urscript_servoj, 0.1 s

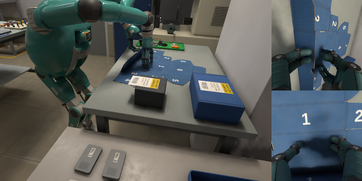R joints 127 39 -95 78 -81 76 -24, 591 -24 870, 14 -3 -99, -2 -100 3, 76, tips 0 -47 145, 12 46 147, -12 46 147. L joints 143 52 -109 123 -111 66 107, 518 54 916, 58 -1 -82, 82 -1 58, 24, tips 0 21 129, 12 -20 131, -12 -20 131. Torso joints 381. Base. Camera 822 -882 1246, -28 79 -54, 93 35 3
servoj([2.2103, 0.6738, -1.6514, 1.3584, -1.4185, 1.3217, -0.4192]) # right
rq_move(101) # right
set_thumb([0.000, -0.047, 0.145]) # right
set_index([0.012, 0.046, 0.147]) # right
set_middle([-0.012, 0.046, 0.147]) # right
servoj([2.5021, 0.9042, -1.8981, 2.1474, -1.9347, 1.1558, 1.8729]) # left
rq_move(206) # left
set_thumb([0.000, 0.021, 0.129]) # left
set_index([0.012, -0.020, 0.131]) # left
set_middle([-0.012, -0.020, 0.131]) # left
set_torso([0.381])
set_base([0.000, 0.000, 0.0000])

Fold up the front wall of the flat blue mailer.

servoj([2.1857, 0.6686, -1.6653, 1.3602, -1.4317, 1.3003, -0.4219]) # right
rq_move(109) # right
set_thumb([0.000, -0.045, 0.146]) # right
set_middle([-0.012, 0.043, 0.148]) # right
servoj([2.4685, 0.9180, -1.8954, 2.0497, -1.8327, 1.1060, 1.7265]) # left
set_index([0.012, -0.021, 0.132]) # left
set_torso([0.380])
